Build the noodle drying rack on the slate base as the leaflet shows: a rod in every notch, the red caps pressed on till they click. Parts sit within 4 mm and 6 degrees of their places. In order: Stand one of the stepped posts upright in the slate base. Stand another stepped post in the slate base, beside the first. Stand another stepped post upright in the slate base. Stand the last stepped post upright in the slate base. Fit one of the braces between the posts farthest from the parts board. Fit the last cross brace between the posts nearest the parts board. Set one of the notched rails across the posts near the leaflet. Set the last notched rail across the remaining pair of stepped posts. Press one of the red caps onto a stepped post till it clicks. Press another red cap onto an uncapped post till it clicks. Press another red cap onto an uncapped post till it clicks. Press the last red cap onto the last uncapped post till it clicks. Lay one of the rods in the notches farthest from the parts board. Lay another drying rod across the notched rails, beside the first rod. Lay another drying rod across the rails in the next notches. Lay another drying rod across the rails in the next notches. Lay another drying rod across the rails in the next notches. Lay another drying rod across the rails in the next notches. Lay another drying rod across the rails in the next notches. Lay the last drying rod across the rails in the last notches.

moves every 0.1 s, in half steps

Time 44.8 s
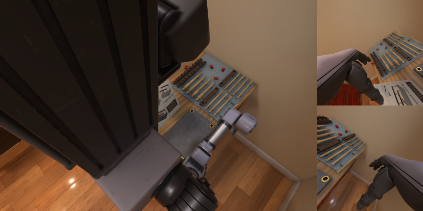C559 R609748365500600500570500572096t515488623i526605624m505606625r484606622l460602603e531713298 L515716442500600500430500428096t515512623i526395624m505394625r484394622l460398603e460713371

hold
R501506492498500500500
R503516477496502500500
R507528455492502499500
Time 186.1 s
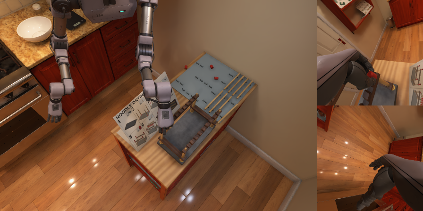C559 R332789409445579526516541410096t515488623i526605624m505606625r484606622l460602603e343725496 L503742358502600497495503600015t514469624i522440625m505439626r488457556l472460551e479708459

Lt501500500i500499500m500499500
L498498500i500499500m500499500
L498482500t500504500i501495500m500495500
L500462504t500507500i501492500m500493500r500502504l500501504
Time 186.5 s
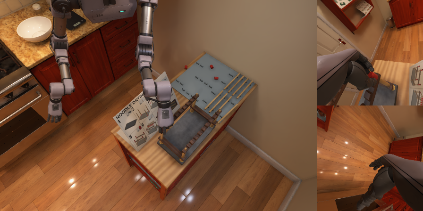C559 R332789409445579526516541410096t515488623i526605624m505606625r484606622l460602603e343725496 L503739359502600497495503600021t515472624i522436625m505435626r488457556l472460551e479707459

L512442519t500506500r500501505l501503505
L523438540t500502500i500497500r500501505l501502506
L535452560r500501505l500501505
L545470575r500501505
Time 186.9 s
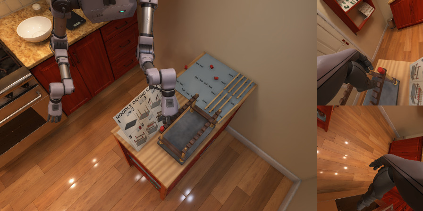C559 R332789409445579526516541410096t515488623i526605624m505606625r484606622l460602603e343725496 L509727369502600496495504600030t515476624i522431625m505431626r489459562l473462558e479710461

L545486575502496502500m500501499r500501504l500500502
L544496569502490502500r500501503l500500501
L549502577502482500500
L554508584502476500500
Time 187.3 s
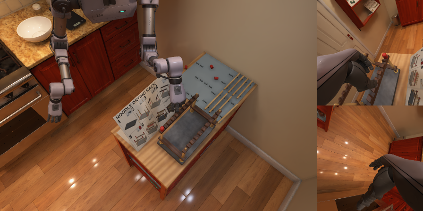C559 R332789409445579526516541410096t515488623i526605624m505606625r484606622l460602603e343725496 L520726385502600497485503599029t515475624i522431625m505432625r489460566l473462559e484718470

L559512592502470500500
L559516590502468500500
L557520590502468500500
L557522590502466500500
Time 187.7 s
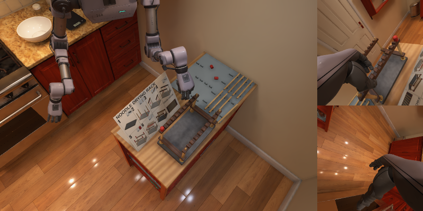C559 R332789409445579526516541410096t515488623i526605624m505606625r484606622l460602603e343725496 L532730405503600498462503592029t515475624i522431625m505432625r489460566l473462559e490726485

L559524590504466498500
L558526588504466498500
L558528584502464498500
L556530584502464498500
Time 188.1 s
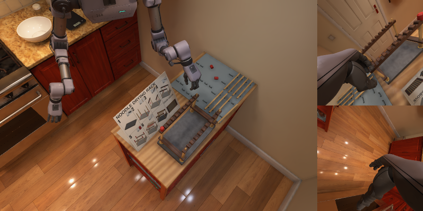C559 R332789409445579526516541410096t515488623i526605624m505606625r484606622l460602603e343725496 L545736425504600500438503579029t515475624i522431625m505432625r489460566l473462559e501731505

L556532584502464498500
L556534584500464498500
L558536584500464498500
L556536582500464500500
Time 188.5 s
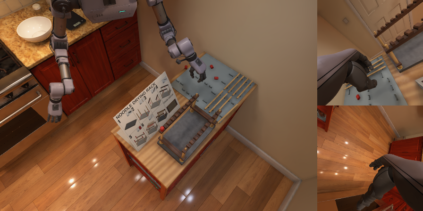C559 R332789409445579526516541410096t515488623i526605624m505606625r484606622l460602603e343725496 L558744444505600502419503558029t515475624i522431625m505432625r489460566l473462559e514729528

L556538582500462500500
L556540582498464500500
L556542584498464500500
L556542582498462502500
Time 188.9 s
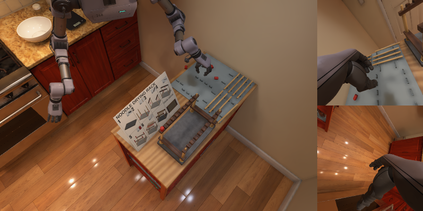C559 R332789409445579526516541410096t515488623i526605624m505606625r484606622l460602603e343725496 L571753462504600502406503533029t515475624i522431625m505432625r489460566l473462559e530716549

L554544580498462502500
L554544580498464502500
L554546582496464502500
L554546582498464502500
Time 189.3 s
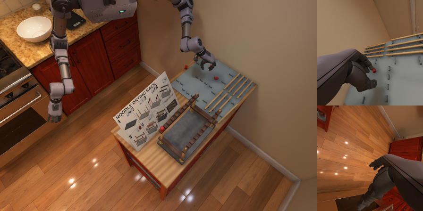C559 R332789409445579526516541410096t515488623i526605624m505606625r484606622l460602603e343725496 L583763480502600501400502506029t515475624i522431625m505432625r489460566l473462559e543699561

L552548583498464502500
L549548579498466502500
L552550581500468502500
L549550579500470500500
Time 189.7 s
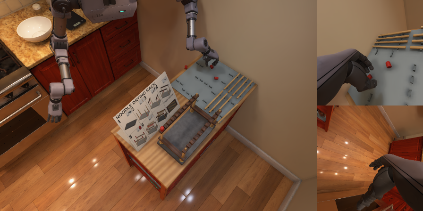C559 R332789409445579526516541410096t515488623i526605624m505606625r484606622l460602603e343725496 L594774498500600500402500481029t515475624i522431625m505432625r489460566l473462559e548689564

L540542564500478500500
L532536553500488500500
L527532545
L522532538
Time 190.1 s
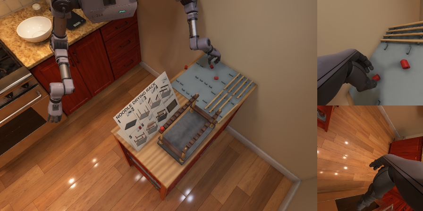C559 R332789409445579526516541410096t515488623i526605624m505606625r484606622l460602603e343725496 L601782510500600500404500473029t515475624i522431625m505432625r489460566l473462559e547689566

L513530523
L503528508
L498518500
hold
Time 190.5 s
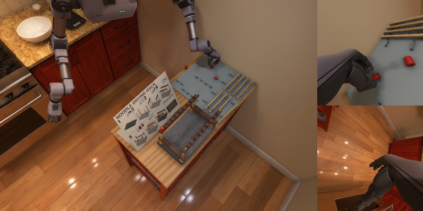C559 R332789409445579526516541410096t515488623i526605624m505606625r484606622l460602603e343725496 L602787512500600500404500473029t515475624i522431625m505432625r489460566l473462559e543695566

hold
hold
hold
L502514502500498500500
L502530502
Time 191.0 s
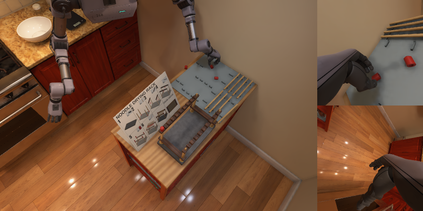C559 R332789409445579526516541410096t515488623i526605624m505606625r484606622l460602603e343725496 L602788512500600500404500472029t515475624i522431625m505432625r489460566l473462559e542696565

L498536500
L498530498
L500518500
hold
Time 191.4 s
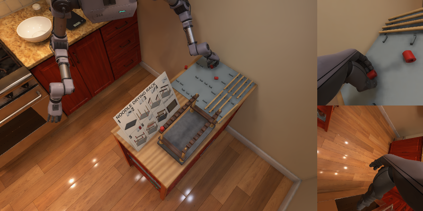C559 R332789409445579526516541410096t515488623i526605624m505606625r484606622l460602603e343725496 L602794512500600500404500472029t515475624i522431625m505432625r489460566l473462559e537703562

hold
hold
Lt500498500i500502500m500501500
Lt500495500i500505500m500504500
Lt500495500
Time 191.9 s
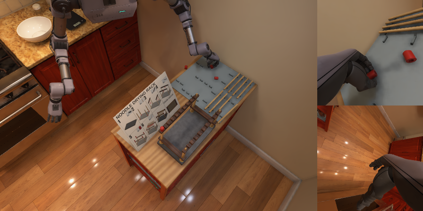C559 R332789409445579526516541410096t515488623i526605624m505606625r484606622l460602603e343725496 L602794512500600500404500472026t515474624i522433625m505433625r489460566l473462559e537703562

Lt500495500i500505500m500504500
Lt500495500i500505500m500504500
Lt500498500i500505500m500504500
Li500501499m500499500
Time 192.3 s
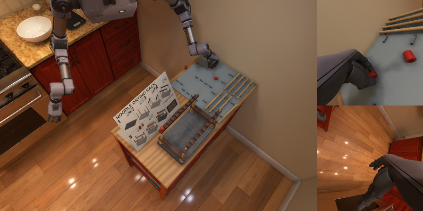C559 R332789409445579526516541410096t515488623i526605624m505606625r484606622l460602603e343725496 L602794512500600500404500472018t515470625i522437626m505436625r489460566l473462559e537703562

Lt502486496i500506498m500504498r500500498l500500499
Lt503474490i499511496m500510495r500500497l500500497
Lt504467485i499516494m500515493
L502498500t504470487r500500497
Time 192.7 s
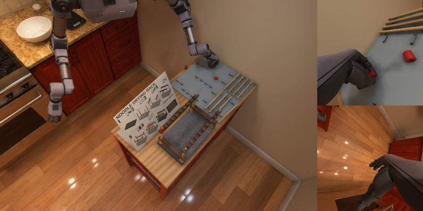C559 R332789409445579526516541410096t515488623i526605624m505606625r484606622l460602603e343725496 L602794512500600500404500472015t515467624i522437625m505437625r489460564l473462557e537703562

L502482500i499518493m500516493r500500497l500500498
L500468500l500500498
L502464500504502498500t504470487r500500497l500500498
L499462494506504495500m500515494l500499498
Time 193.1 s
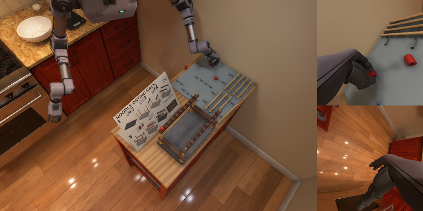C559 R332789409445579526516541410096t515488623i526605624m505606625r484606622l460602603e343725496 L602789512501600501404501472015t515467624i522438625m505437625r489460561l473462555e541698565

L502450480509508489500r500499497l500499498
L505436469514514480500
L507426457517518476500m500515493r500499498l500499498
L508422449517518476500
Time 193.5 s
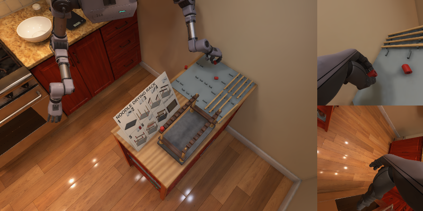C559 R332789409445579526516541410096t515488623i526605624m505606625r484606622l460602603e343725496 L604775506515598509403516483015t515467624i522438625m505437625r488459558l473461552e544694565

L510418443517518476500r500499498
L511416438519518474500
L511418440519518474500
L511420440519520474500
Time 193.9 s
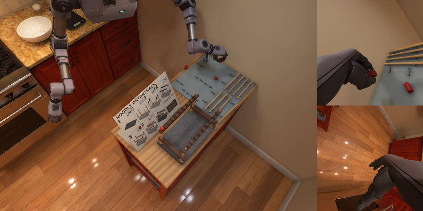C559 R332789409445579526516541410096t515488623i526605624m505606625r484606622l460602603e343725496 L606757493535592519407535499015t515467624i522438625m505437625r488458556l472460551e545697560

L511418438519520474500
L511418436519520474500
L511422438517520474500
L513422438517520474500
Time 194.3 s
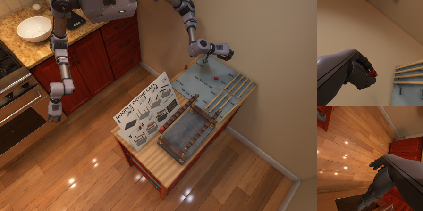C559 R332789409445579526516541410096t515488623i526605624m505606625r484606622l460602603e343725496 L610738480555580524417552519015t515467624i522438625m505437625r488458556l472461551e545703553

L513422436517520474500
L513422438517520476500
L510432447516516478500
L509446459510512483500
